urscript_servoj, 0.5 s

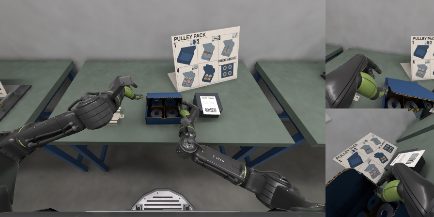R joints 20 26 -61 110 -51 -74 161, 509 -88 94, 87 44 -21, 47 -88 7, 0, tips 17 40 124, 17 54 126, 6 45 63, -10 43 56, -22 42 51. L joints 49 45 -58 138 12 -85 112, 471 98 215, 47 -52 -72, -85 -48 -21, 21, tips 15 -21 125, 15 -73 126, 6 -43 74, -10 -40 66, -22 -39 60. Torso joints 437. Base. Head 0 52. Camera 97 0 579, 62 0 -78, 0 -100 0
servoj([0.3411, 0.4520, -1.0651, 1.9159, -0.8941, -1.2996, 2.8136]) # right
rq_move(255) # right
set_thumb([0.017, 0.040, 0.124]) # right
set_index([0.017, 0.054, 0.126]) # right
set_middle([0.006, 0.045, 0.063]) # right
set_ring([-0.010, 0.043, 0.056]) # right
set_little([-0.022, 0.042, 0.051]) # right
servoj([0.8553, 0.7804, -1.0112, 2.4011, 0.2011, -1.4811, 1.9558]) # left
rq_move(198) # left
set_thumb([0.015, -0.021, 0.125]) # left
set_index([0.015, -0.073, 0.126]) # left
set_middle([0.006, -0.043, 0.074]) # left
set_ring([-0.010, -0.040, 0.066]) # left
set_little([-0.022, -0.039, 0.060]) # left
set_torso([0.437])
set_base([0.000, 0.000, 0.0000])
set_head([-0.0001, 0.9000])

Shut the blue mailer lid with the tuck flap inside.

servoj([0.3357, 0.4552, -1.0768, 1.8895, -0.9448, -1.2693, 2.8598]) # right
rq_move(253) # right
set_thumb([0.022, 0.065, 0.112]) # right
set_index([0.022, 0.023, 0.110]) # right
set_ring([-0.011, 0.043, 0.056]) # right
servoj([1.0920, 0.5697, -1.0812, 2.2002, 0.4541, -1.5351, 1.6381]) # left
rq_move(197) # left
set_index([0.015, -0.072, 0.125]) # left
set_ring([-0.010, -0.040, 0.065]) # left
set_little([-0.021, -0.039, 0.059]) # left
